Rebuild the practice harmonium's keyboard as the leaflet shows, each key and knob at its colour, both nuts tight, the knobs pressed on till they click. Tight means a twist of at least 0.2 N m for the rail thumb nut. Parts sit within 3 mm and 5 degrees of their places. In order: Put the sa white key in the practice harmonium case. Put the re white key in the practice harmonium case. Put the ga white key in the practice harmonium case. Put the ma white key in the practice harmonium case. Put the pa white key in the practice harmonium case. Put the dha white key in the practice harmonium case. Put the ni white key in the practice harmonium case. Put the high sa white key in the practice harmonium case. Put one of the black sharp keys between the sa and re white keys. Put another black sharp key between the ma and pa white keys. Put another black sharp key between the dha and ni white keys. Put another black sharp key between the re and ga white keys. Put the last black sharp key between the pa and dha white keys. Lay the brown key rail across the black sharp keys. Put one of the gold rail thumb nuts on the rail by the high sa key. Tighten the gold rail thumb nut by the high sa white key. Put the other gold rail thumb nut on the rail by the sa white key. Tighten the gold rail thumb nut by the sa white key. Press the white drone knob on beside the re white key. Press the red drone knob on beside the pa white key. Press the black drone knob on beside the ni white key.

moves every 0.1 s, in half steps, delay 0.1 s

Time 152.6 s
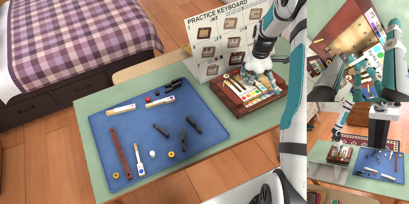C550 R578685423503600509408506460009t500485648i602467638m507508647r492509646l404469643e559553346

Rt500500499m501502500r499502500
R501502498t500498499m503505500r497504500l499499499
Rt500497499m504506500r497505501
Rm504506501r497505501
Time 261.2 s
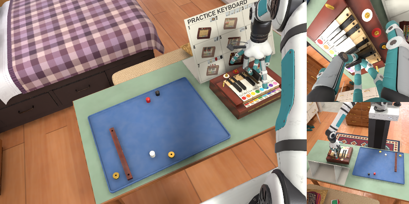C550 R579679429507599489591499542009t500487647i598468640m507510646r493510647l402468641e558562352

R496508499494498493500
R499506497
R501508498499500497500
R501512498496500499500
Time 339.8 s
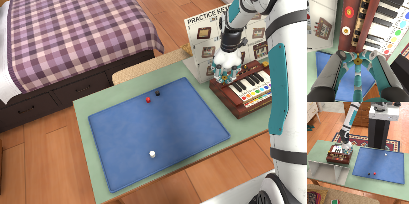C550 R548677420499600499476499403019t500482646i517494646m511514647r490514647l483494647e545547345

R499502497
hold
hold
hold
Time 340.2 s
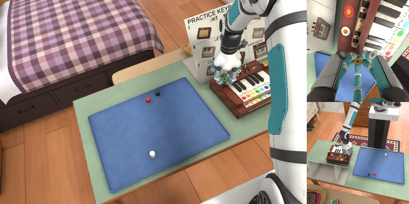C550 R548677420500600500476500403019t500482646i517494646m511514647r490514647l483494647e545547345

hold
hold
R499500497
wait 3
R503506499
R503510499
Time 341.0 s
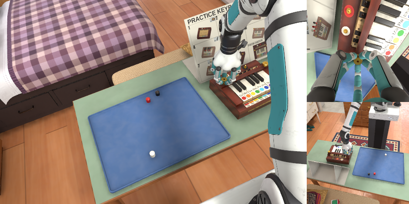C550 R547677420500600500476500403019t500482646i517494646m511514647r490514647l483494647e545547345

R501512498
R501512498
R501512498
R501512498
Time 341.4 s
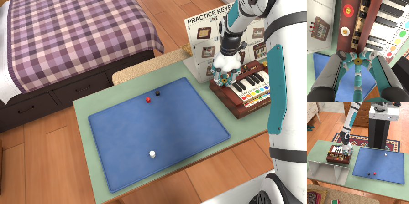C550 R548680420500600500476500403019t500482646i517494646m511514647r490514647l483494647e545549346

R501508498
R501504498
hold
hold
R501504498500518500500
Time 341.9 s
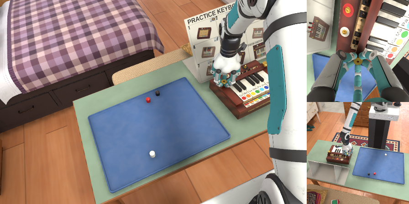C550 R548681420500600500476500403019t500482646i517494646m511514647r489514647l483494647e545549346

R501504498500542500500
R501504498500570500500
R501504498500594500500
R501504498500604500500
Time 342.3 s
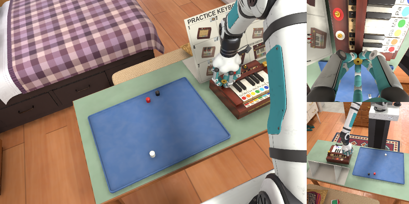C550 R548681420500600500440500420019t500482646i517494646m511514647r490514647l483495647e545549346

R501504498500606500500
R501504498500606500500i487504493m489487491l513504493
R501504498500606500500
R501504498500606500500
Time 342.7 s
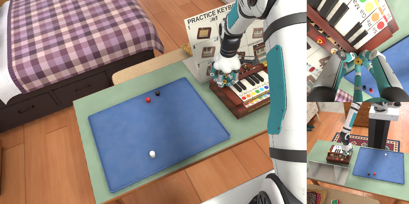C550 R548681420500600500403500477019t500482646i517494646m511514647r490514647l483495647e545549346

R501504498500604500500
R501504498500604500500
R501504498500606500500
R501504498500606500500
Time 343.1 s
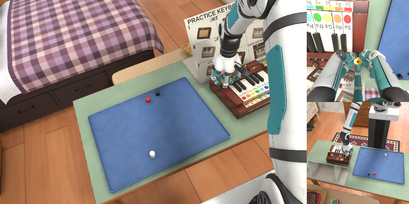C550 R548681420500600500415500553019t500482646i517494646m511514647r490514647l483495647e545549346

R501504498500606500500
R501504498500606500500i487506492m490487491r507488493l513504493
R501504498499606502500
R501504498499606502500
